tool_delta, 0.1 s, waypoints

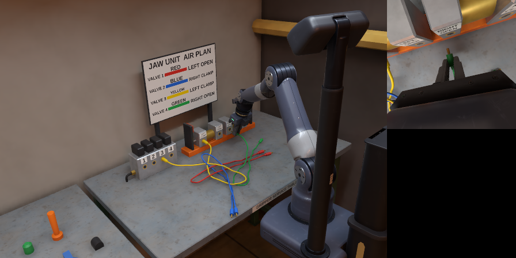R 161 800 1592, -21 94 25, 78 0 63, 14. Base. Camera 868, -3 43 90, 100 7 0

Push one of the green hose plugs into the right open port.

R510508504500500501486 B500500500
